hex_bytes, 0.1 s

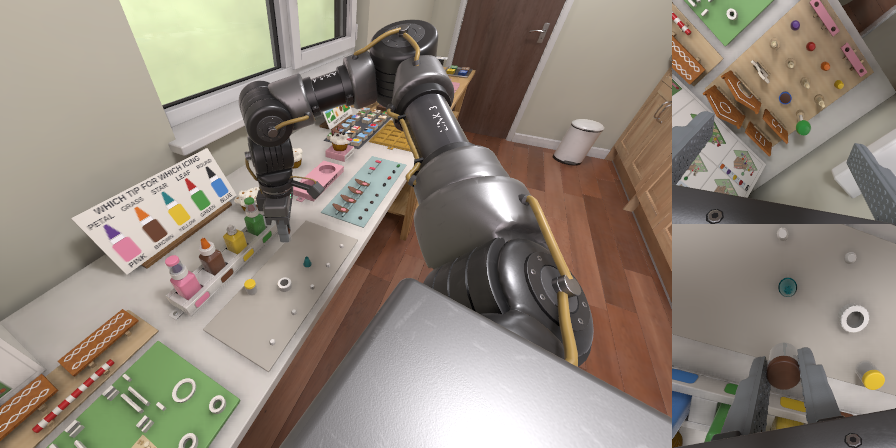R -121 452 475, 0 100 0, 3 0 -100, 24. L -489 221 -112, 0 100 -1, 15 -1 -99, 110. Base. Camera 553, 0 67 75, 100 0 0

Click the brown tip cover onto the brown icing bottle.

6C482E7768017F777BDF1800800800800800800000800800800
